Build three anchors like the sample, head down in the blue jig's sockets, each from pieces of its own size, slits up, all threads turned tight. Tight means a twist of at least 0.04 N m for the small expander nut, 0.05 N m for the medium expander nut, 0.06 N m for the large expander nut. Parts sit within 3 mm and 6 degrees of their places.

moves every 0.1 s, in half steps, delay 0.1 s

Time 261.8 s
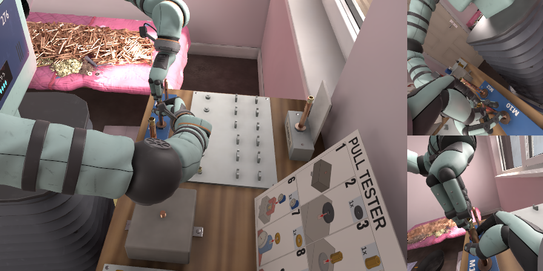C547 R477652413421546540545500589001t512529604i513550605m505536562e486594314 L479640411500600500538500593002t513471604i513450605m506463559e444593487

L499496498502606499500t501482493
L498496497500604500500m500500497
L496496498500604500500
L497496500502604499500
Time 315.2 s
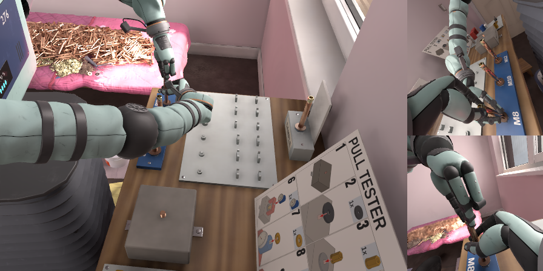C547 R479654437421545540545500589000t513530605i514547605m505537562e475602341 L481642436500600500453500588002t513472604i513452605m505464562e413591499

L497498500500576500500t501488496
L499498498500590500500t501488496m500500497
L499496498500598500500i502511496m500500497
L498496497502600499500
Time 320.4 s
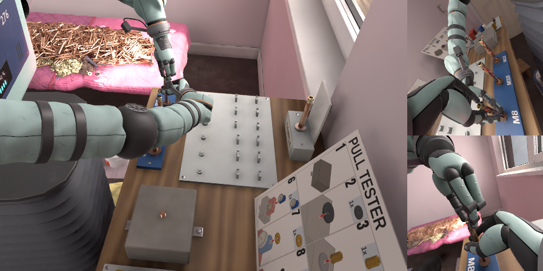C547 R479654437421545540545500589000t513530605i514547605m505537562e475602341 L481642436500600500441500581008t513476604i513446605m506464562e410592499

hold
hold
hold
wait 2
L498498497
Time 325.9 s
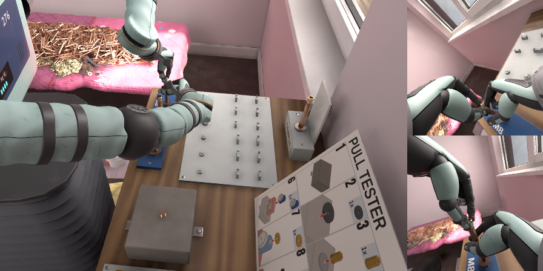C547 R479654437421545540545500589000t513530605i514547605m505537562e475602341 L481642436500600500463500407003t513472604i513452605m506463553e465555473

L498498497500460500500t500502500i500498500
L499498498500440500500t501502500i500498500
L499496498500418500500t501503500i500497500
L499496498502400499500i500497500m500500501
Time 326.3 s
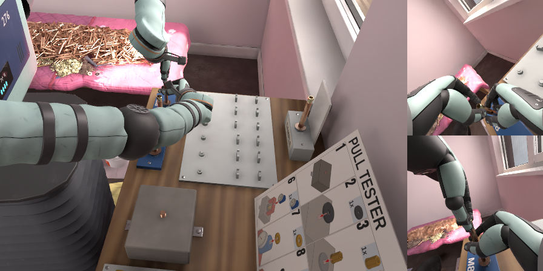C547 R479654437421545540545500589000t513530605i514547605m505537562e475602341 L481642436500600499507499400006t513474604i513449605m506463553e466560471

L496498498500394500500t500501500i500497500m500500503e494548512
L496498498500392500500i499498500m500500505
L497498500500392500500m499500505
L497498500500394500500
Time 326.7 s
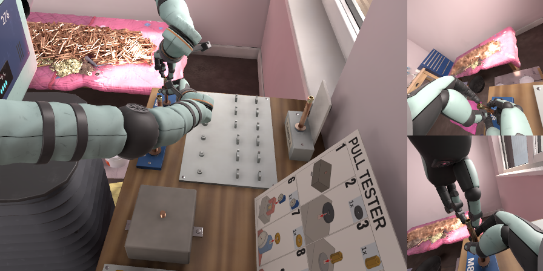C547 R479654437421545540545500589000t513530605i514547605m505537562e475601341 L481643436500600500578500437009t513476604i513446605m506463557e464570475

L498496497500394500500i500499500m500499503
L498498497500394500500m500500502
L499498498500394500500m500500502e445556540
L497498500500392500500
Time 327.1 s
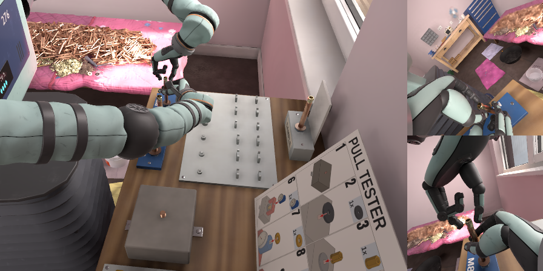C547 R479654437421545540545500589000t513530605i514547605m505537562e475601341 L481643436500600500599500514009t513476604i513445605m505463560e454581484

L496498498500392500500m500500502
L498496497502394499500
L500496497502394499500
L500498497499392498500m500501501
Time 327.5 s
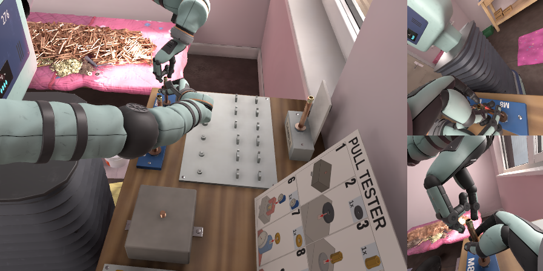C547 R479654437421545540545500589000t513530605i514547605m505537562e475601341 L481643436500600501557500582009t513476604i513445605m505463562e437589492

L498498497499392498500
L498496497500392500500
L498496497502392499500
L499498496500398497500e428510512
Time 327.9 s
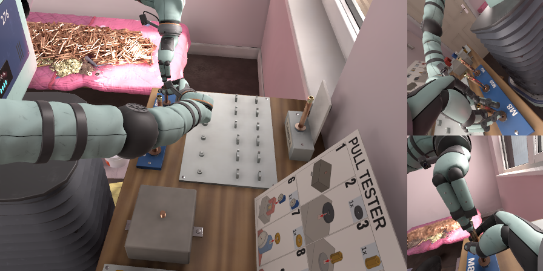C547 R479654437421545540545500589000t513530605i514547605m505537562e475602341 L481643436499600501478499598009t513476604i513445605m505464562e418592498

L499496496498424497500
L499496496499452498500
L499496496500476500500
hold
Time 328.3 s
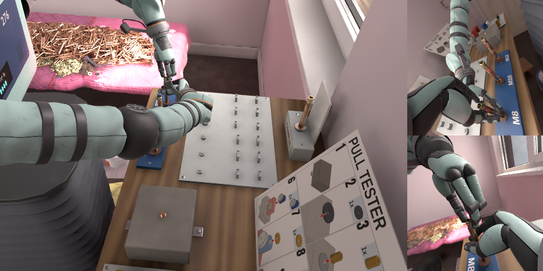C547 R479654437421545540545500589000t513530605i514547605m505537562e475602341 L481642436500600500440500580009t513476604i513445605m505464562e410593498

hold
L498498497502498499500t500498500i500502500
L498498497502494499500t499496500i500505500
L498496497500500500500
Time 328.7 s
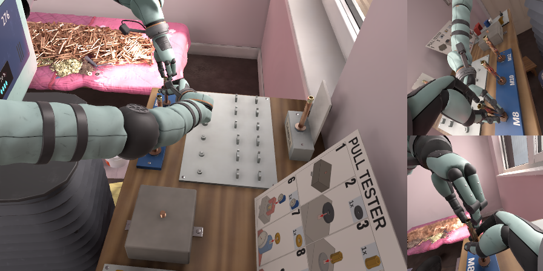C547 R479654437420545540545500589000t513530605i514547605m505537562e475602341 L481643436500600500438500579006t513474604i513447605m505464562e410594498

L499496498500508500500t500496500i501505500
L499498498500512500500t500496500i501505500
L499498498500520500500t500498500i500505500
L497496500500538500500t500496499i500505498m500500499
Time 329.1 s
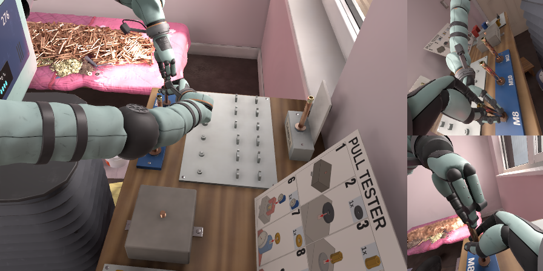C547 R479654437421545540545500589000t513530605i514547605m505537562e475602341 L481643436500600500446500584002t513471605i513451606m505464562e412593498

L496498498500556500500t501490496i502510495m500500498
L498498497500576500500t502485494i503514493m500500497
L498496497500590500500
L499496498500594500500t501485495i502513495m500500497
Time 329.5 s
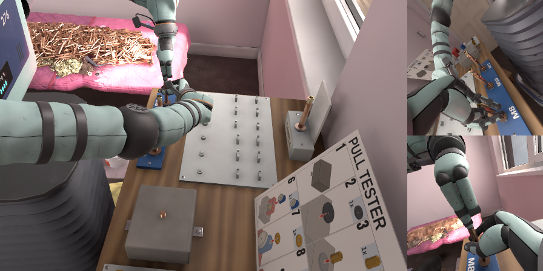C547 R479654437421545540545500589000t513530605i514547605m505537562e475602341 L481643436500600500498500600000t513470604i515452605m505464560e422591497

L499496498500596500500
L498496497502596499500m500500497
L498496497502596499500
L497496500500596500500
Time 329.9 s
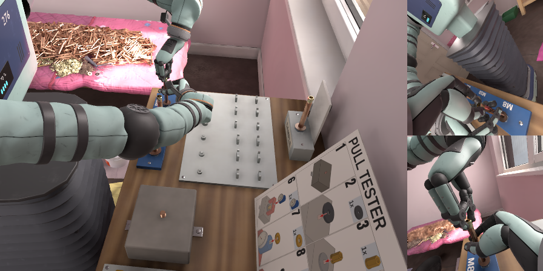C547 R479654437420545540545500589000t513530605i514547605m505537562e475602341 L481643436500600500565500576000t512470604i514452605m505464557e439588491

L497496500500596500500t503487495i502514494m500500497
L499496498502596499500
L498496497502596499500
L499496498502596499500
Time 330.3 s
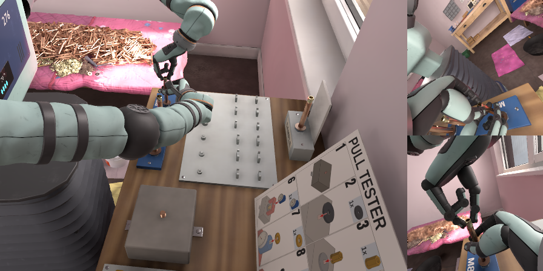C547 R479654437420545540545500589000t513530605i514547605m505537562e475602341 L481643436500600499599501513000t513470604i515452605m505464554e454580484

L499496498502596499500m500499499
L499498498500596500500
L499496498500596500500
L499496498500596500500
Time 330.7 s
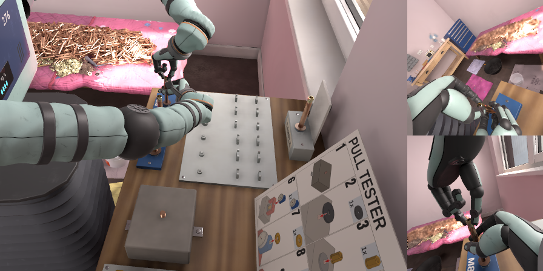C547 R479654437420545540545500589000t513530605i514547605m505537562e475602341 L481643436500600500582500443000t514470604i515452605m505463553e463571476

L498496497500592500500
L498496497500570500500
L498496497500546500500
L499496498500522500500
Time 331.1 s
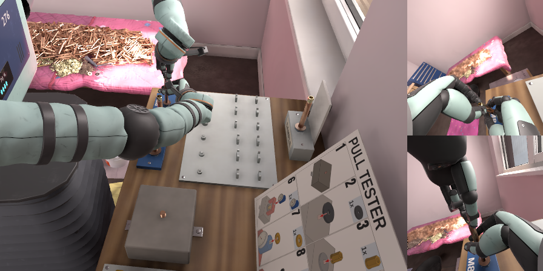C547 R479654437421545540545500589000t513530605i514547605m505537562e475602341 L481643436499600500541500409000t516470604i515452605m505463553e466564472

hold
hold
Lt498486495i501514495
Lt498489496i500511496
L498496497499498498500t499496499i500504499
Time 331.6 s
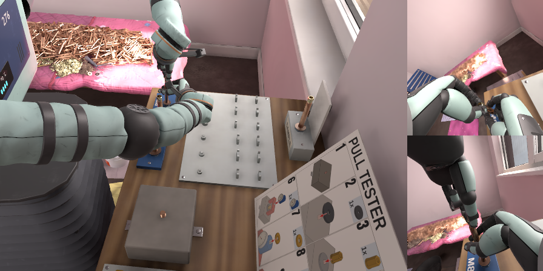C547 R479654437421545540545500589000t513530605i514547605m505537562e475602341 L481643436499600500539500408000t516470604i514452605m505463553e466563472

L498496497499496498500t500501500i501500500
L497498500500494500500t500502500i501499500
L497498500500492500500t500502500i501498500
L499496498500492500500t500502500i500498500
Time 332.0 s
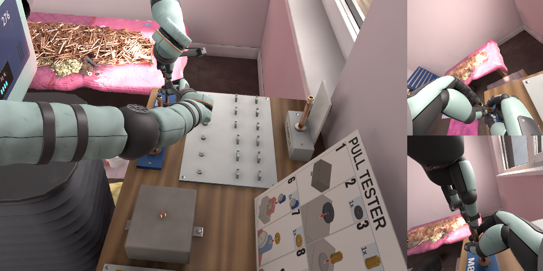C547 R479654437421545540545500589000t513530605i514547605m505537562e475602341 L481643436500600499543499410004t516473604i515450605m505463553e466564472

L499496498502490499500t500502500i500497500
L498496497502478499500m500500501
L498496497500468500500t498502500i499498500m500501505e495520506
L499496498500476500500m500501506
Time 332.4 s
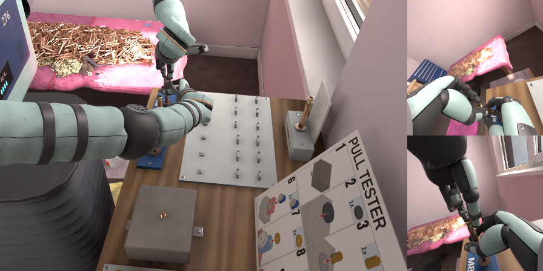C547 R479654437421545540545500589000t513530605i514547605m505537562e475602341 L481642436500600500557500418007t516475604i515447605m505463555e465566473

L497498500t497501500i498499500m500501506
Lt498501500i499499500m500500502
Lm500500502
L499496498500500500500t499497500i500503500m500499503
L498496497500494500500t499495500i500505500
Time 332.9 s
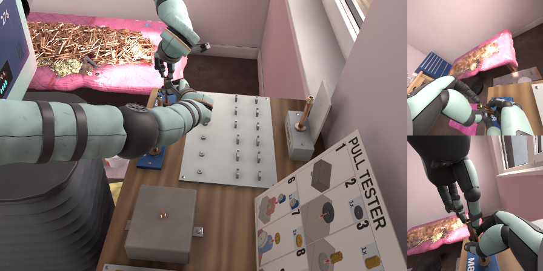C547 R479654437421545540545500589000t513530605i514547605m505537562e475601341 L481643436500600500560500420009t513476604i513446605m506464560e465567474

L496496498500488500500i500505500
L496496498t500496500i500506500
L498496497500504500500t500496500i501506500
L498496497500522500500t501497499i501504498
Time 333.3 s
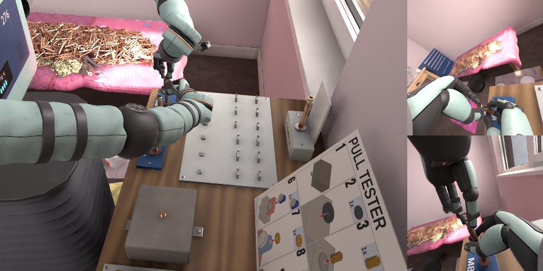C547 R479654437421545540545500589000t513530605i514547605m505537562e475601341 L481642436500600500564500423002t512472605i513451606m506463562e465567474

L499498498500534500500t501491497i502509496m500500498
L499498498500536500500t502485494i503514493m500500497
L499496498500530500500t501485494
L499496498500518500500t500485494i502515494m500500497
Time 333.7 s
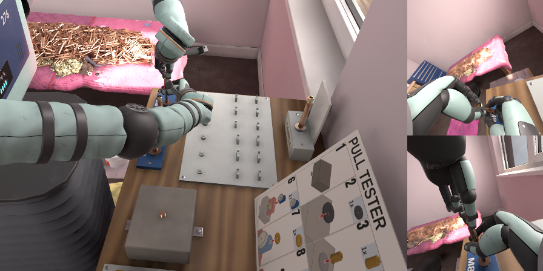C547 R479654437421545540545500589000t513530605i514547605m505537562e475602341 L481643436500600500544500410000t515470604i515452605m506463560e466564472

hold
L498496497502502499500m500500497
Lt498486495i502516494
hold
